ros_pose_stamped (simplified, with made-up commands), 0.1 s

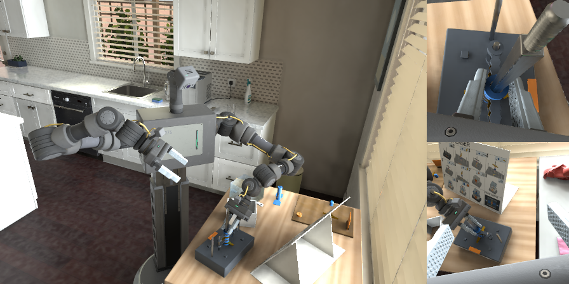R 506 -120 490, 41 71 -57, 86 -50 0, 110. L 474 96 135, 24 -64 -73, -94 -34 0, 27. Base. Camera 1372 -379 1016, -83 36 -42, 38 92 4
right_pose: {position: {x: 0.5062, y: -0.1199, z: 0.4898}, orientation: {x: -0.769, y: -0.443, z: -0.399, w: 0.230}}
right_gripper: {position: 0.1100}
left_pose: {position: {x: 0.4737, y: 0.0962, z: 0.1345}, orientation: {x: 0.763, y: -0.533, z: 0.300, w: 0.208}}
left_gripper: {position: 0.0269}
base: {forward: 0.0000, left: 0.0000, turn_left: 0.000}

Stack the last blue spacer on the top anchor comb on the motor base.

right_pose: {position: {x: 0.5064, y: -0.1198, z: 0.4896}, orientation: {x: -0.769, y: -0.443, z: -0.399, w: 0.230}}
left_pose: {position: {x: 0.4736, y: 0.0960, z: 0.1341}, orientation: {x: 0.763, y: -0.533, z: 0.299, w: 0.208}}
left_gripper: {position: 0.0419}
